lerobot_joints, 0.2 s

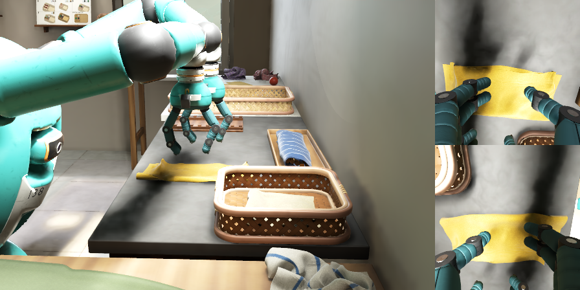R joints 134 32 -80 91 105 -89 -92, 451 75 82, 0 -1 -100, -100 1 0, 48, tips 0 -33 145, 12 32 147, -12 32 147. L joints 145 73 -106 113 -68 76 62, 477 175 81, 0 0 -100, 100 -1 0, 48, tips 0 33 145, 12 -32 147, -12 -32 147. Torso joints 332. Base. Camera 554 -991 391, -4 96 -27, 100 4 0
{"right_j1.pos": 133.5, "right_j2.pos": 32.2, "right_j3.pos": -79.8, "right_j4.pos": 91.2, "right_j5.pos": 104.6, "right_j6.pos": -88.8, "right_j7.pos": -91.8, "right_grip.pos": 38, "right_thumb_x.pos": 0.0, "right_thumb_y.pos": -33.1, "right_thumb_z.pos": 145.4, "right_index_x.pos": 11.5, "right_index_y.pos": 31.7, "right_index_z.pos": 146.6, "right_middle_x.pos": -11.5, "right_middle_y.pos": 31.8, "right_middle_z.pos": 146.7, "left_j1.pos": 145.3, "left_j2.pos": 72.9, "left_j3.pos": -106.1, "left_j4.pos": 112.8, "left_j5.pos": -67.9, "left_j6.pos": 76.1, "left_j7.pos": 62.3, "left_grip.pos": 38, "left_thumb_x.pos": 0.0, "left_thumb_y.pos": 32.9, "left_thumb_z.pos": 145.3, "left_index_x.pos": 11.5, "left_index_y.pos": -31.8, "left_index_z.pos": 146.8, "left_middle_x.pos": -11.5, "left_middle_y.pos": -31.7, "left_middle_z.pos": 146.6, "t1.pos": 331.6, "forward.pos": 0.0, "left.pos": 0.0, "turn_left.pos": 0.0}

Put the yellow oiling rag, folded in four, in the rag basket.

{"right_j1.pos": 132.4, "right_j2.pos": 31.5, "right_j3.pos": -80.4, "right_j4.pos": 90.6, "right_j5.pos": 103.5, "right_j6.pos": -87.9, "right_j7.pos": -91.4, "right_grip.pos": 38, "right_thumb_x.pos": 0.0, "right_thumb_y.pos": -32.6, "right_thumb_z.pos": 145.4, "right_index_x.pos": 11.5, "right_index_y.pos": 31.5, "right_index_z.pos": 146.6, "right_middle_x.pos": -11.5, "right_middle_y.pos": 31.4, "right_middle_z.pos": 146.7, "left_j1.pos": 144.2, "left_j2.pos": 72.9, "left_j3.pos": -106.4, "left_j4.pos": 114.1, "left_j5.pos": -68.9, "left_j6.pos": 74.9, "left_j7.pos": 62.7, "left_grip.pos": 38, "left_thumb_x.pos": 0.0, "left_thumb_y.pos": 32.7, "left_thumb_z.pos": 145.4, "left_index_x.pos": 11.5, "left_index_y.pos": -31.4, "left_index_z.pos": 146.8, "left_middle_x.pos": -11.5, "left_middle_y.pos": -31.4, "left_middle_z.pos": 146.6, "t1.pos": 331.6, "forward.pos": 0.0, "left.pos": -0.1, "turn_left.pos": 0.0}
